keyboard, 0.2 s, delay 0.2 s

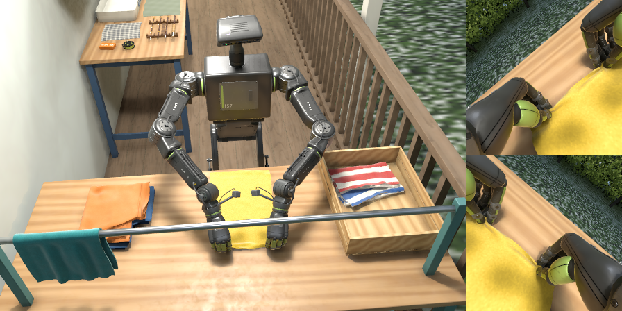R -61 1300 956, 12 99 -1, 26 -4 -96, 0, tips 15 38 125, 22 54 127, 2 50 126, -13 47 121, -27 49 110. L 97 1301 966, -13 99 -1, 15 3 99, 0, tips 15 -41 125, 22 -54 127, 3 -51 126, -12 -47 122, -28 -49 109. Base. Camera 2119, -2 66 75, 100 3 0

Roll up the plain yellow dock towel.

R> r13 w4 k1 L> r12 w4 k1 q1
